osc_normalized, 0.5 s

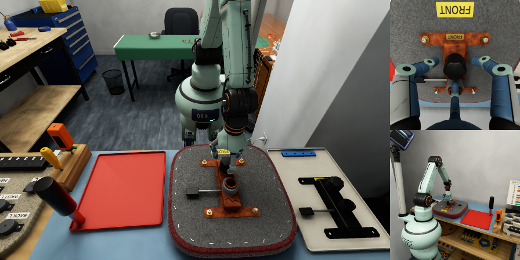R 458 51 151, 0 0 -100, 48 88 0, 70, tips 0 -43 147, 37 22 147, -37 22 147. Base. Camera 866 -80 679, -73 2 -68, 2 100 1

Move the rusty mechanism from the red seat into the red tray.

[-0.001, 0.001, -0.117, 0.000, 0.000, 0.000, 0.02, 0.000, 0.000, 0.000, 0.000, 0.000, 0.000, 0.000, 0.000, 0.000, 0.000, 0.000, 0.000]
